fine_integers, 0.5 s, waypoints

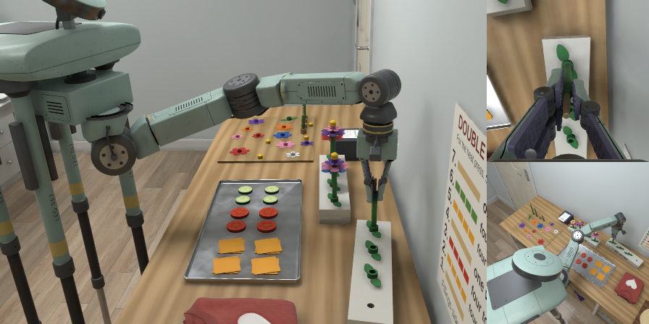R 848 183 946, 0 0 -100, 97 23 0, 9. Base. Camera 1133 -813 1479, -49 77 -40, 86 51 -7
84829,18266,94571,19438,24668,3,901,0,0,0

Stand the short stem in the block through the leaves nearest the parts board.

84839,18252,93322,19438,24658,0,688,-6,-6,-3
